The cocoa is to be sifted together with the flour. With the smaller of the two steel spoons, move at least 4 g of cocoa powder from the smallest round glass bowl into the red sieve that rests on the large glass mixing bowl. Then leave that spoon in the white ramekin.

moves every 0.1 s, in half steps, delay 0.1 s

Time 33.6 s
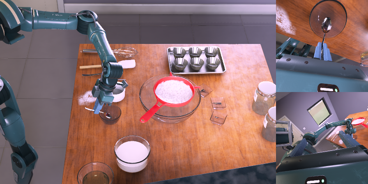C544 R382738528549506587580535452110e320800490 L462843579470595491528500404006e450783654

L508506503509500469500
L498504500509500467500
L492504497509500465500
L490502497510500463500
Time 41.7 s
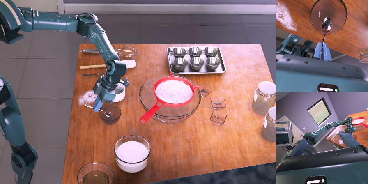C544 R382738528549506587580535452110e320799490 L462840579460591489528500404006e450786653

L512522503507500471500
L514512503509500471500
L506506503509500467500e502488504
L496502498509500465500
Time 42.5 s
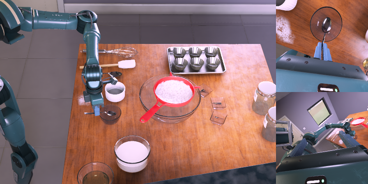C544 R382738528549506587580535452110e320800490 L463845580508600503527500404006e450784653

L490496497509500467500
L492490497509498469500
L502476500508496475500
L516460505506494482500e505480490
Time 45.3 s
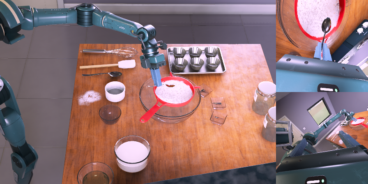C544 R382738528549506587580535452110e320800490 L526820595522582447555445437006e449780662

L511490509463498507500
L509490511461500504500
L507490511461500504500
L505492513463500507500
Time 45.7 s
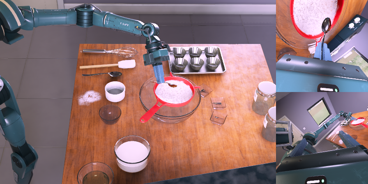C544 R382738528549506587580535452110e320800490 L529818597519565426558432455006e447784664

L503492510465500507500
L503494508467500505500
L501496508476500504500
L501498506484500502500
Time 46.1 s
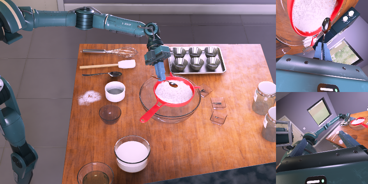C544 R382738528549506587580535452110e320800490 L529816600517545412561425473006e446788664

hold
hold
hold
hold
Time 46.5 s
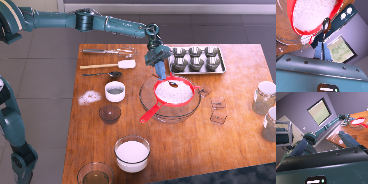C544 R382738528549506587580535452110e320800490 L529816600517541410562425477006e446789664

hold
hold
hold
hold
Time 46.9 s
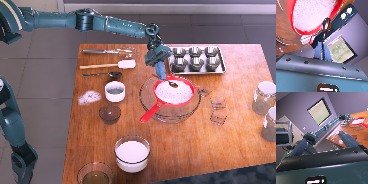C544 R382738528549506587580535452110e320800490 L529816600517541410562425477006e446789664

L494498497506500499500
L489498493516500498500
L479498490533500495500
L469496485545502492500
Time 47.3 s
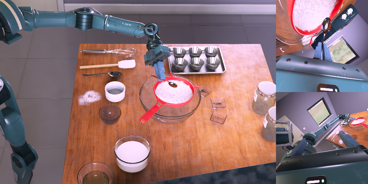C544 R382738528549506587580535452110e320800490 L528816599517548414561426471006e446786667

L458494482551502493500
L446494481551500493500
L427494481545500492500
L411494482539500496500
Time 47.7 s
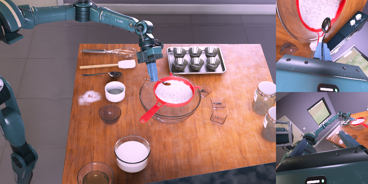C544 R383738528549506587580535452110e320800490 L518815595521575437557439445006e444779673

L403496487532500503500
L404500497529496513500
L416502514526492527500
L429504527524488540500
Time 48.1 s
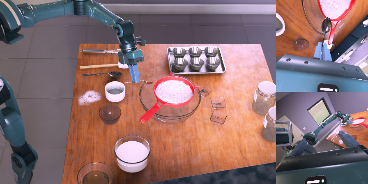C544 R382738528549506587580535452110e320800490 L498814594518589457560456434006e443776677

L436506536522486548500
L442510541519484550500e505494492
L446522541516482544500
L450536539511480533500
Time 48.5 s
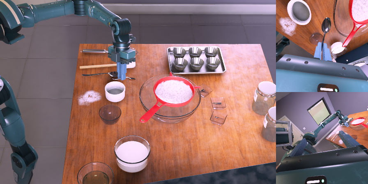C544 R382738528549506587580535452110e320799490 L485815602492596472577488437006e443775676

L454556536506480521500
L463562533501480508500
L474552524500484502500
L483534514500490502500
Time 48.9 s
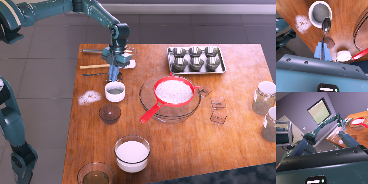C544 R382738528549506587580535452110e320799490 L477827609484595474586500449006e438774684

L491516505
hold
hold
L500508500500500498500
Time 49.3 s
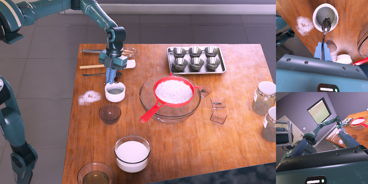C544 R382738528549506587580535452110e320799490 L475830610484595474587501451006e438774685

L500520500502500496500
L498536502507500495500
L496548504511500495500
L496548504511500495500
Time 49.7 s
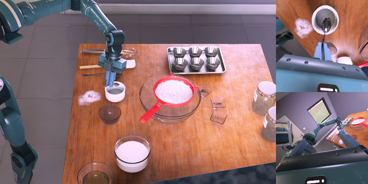C544 R382738528549506587580535452110e320799490 L475837611487597478587500451006e438775684

L498542502506500497500
L500534504504500498500
L502526504502500498500
L502518504
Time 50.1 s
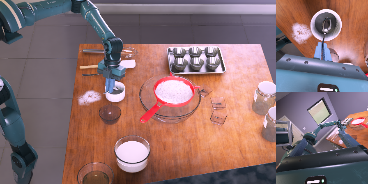C544 R382738528549506587580535452110e320799490 L475845611489598482587501451006e439777683

L502510502
hold
L500502500
hold
hold
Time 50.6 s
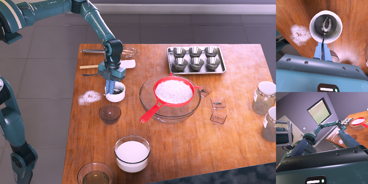C544 R382738528549506587580535452110e320799490 L475846612489598482587500451006e439777683

L500500500502500500514
hold
hold
hold
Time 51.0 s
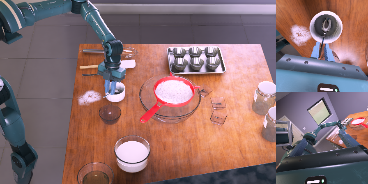C544 R382738528549506587580535452110e320799490 L475846612489598482587501451020e439777683

hold
hold
L500492500498500500540
L500480502500500500540
L502464504500500498540
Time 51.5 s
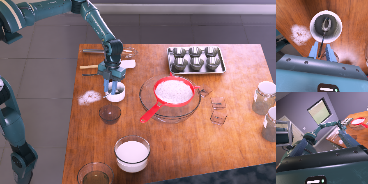C544 R382738528549506587580535452110e320799490 L475844612489598482587500451035e439777683

L501450506500498496540
L499442508501498492540
L495438508503498484540
L491434507506496474540
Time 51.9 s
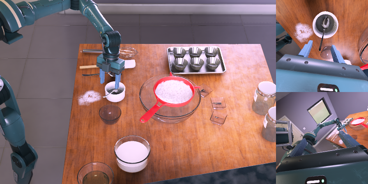C544 R382738528549506587580535452110e320799490 L475833613496598483588495452071e436774687

L485432507507494469539
L485434507507494467500
L487440507505496468500
L491456505504496476500
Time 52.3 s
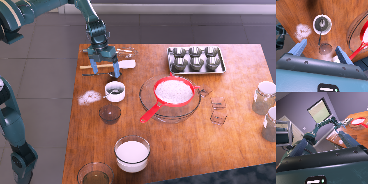C544 R382738528549506587580535452110e320799490 L472817615523597488586474455110e432770691

L494472503503498486500
hold
L498498500500500498500
L500500500
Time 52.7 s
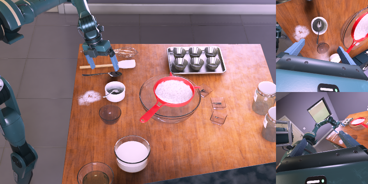C544 R382738528549506587580535452110e320799490 L471815615527596490585471456110e432769692

hold
L500500500
hold
hold
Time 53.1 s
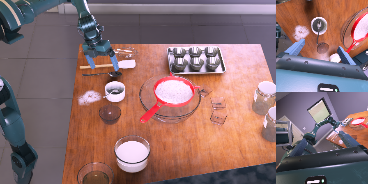C544 R382738528549506587580535452110e320799490 L471815615527596490585471456110e432769692

hold
hold
hold
hold
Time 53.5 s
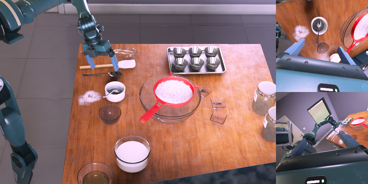C544 R382738528549506587580535452110e320799490 L471815615527596490585471456110e432769692

done
